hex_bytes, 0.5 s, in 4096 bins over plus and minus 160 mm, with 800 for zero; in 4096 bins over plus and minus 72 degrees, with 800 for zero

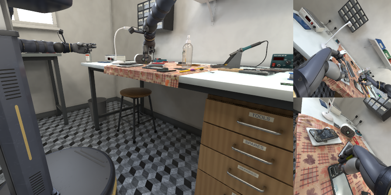R -4 39 981, -2 99 15, -5 -15 99, 3, tips 14 37 124, 24 56 125, 6 54 125, -10 43 56, -22 42 51. L -383 -48 1109, 97 0 -24, -24 0 -97, 35, tips 15 -22 124, 24 -72 125, 6 -72 125, -10 -40 66, -22 -39 59. Base. Camera 856, 0 29 96, 100 0 0

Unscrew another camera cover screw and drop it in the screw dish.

800800800800800800D7C7EC73082481E8BB81D7FD8848098017F181A8047F380D800800800800800800A3C800800800800800800800800800800800800800800800800800800
